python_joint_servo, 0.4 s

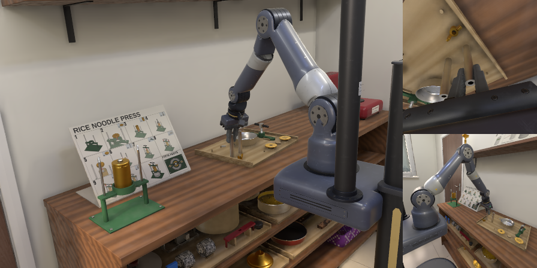R joints 12 49 87 -2 24 5, 589 -119 95, 33 -9 -94, 26 96 0, 17. Torso joints 573. Base. Camera -468 1009 597, 71 -64 -29, -68 -73 -7
arm.servo_j([0.217, 0.856, 1.525, -0.036, 0.410, 0.079])
arm.gripper.move(0.017)
torso.move(0.573)
base.move(0.000, 0.000, 0.000)

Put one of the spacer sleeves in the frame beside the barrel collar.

arm.servo_j([0.216, 0.835, 1.525, -0.035, 0.433, 0.079])
arm.gripper.move(0.008)
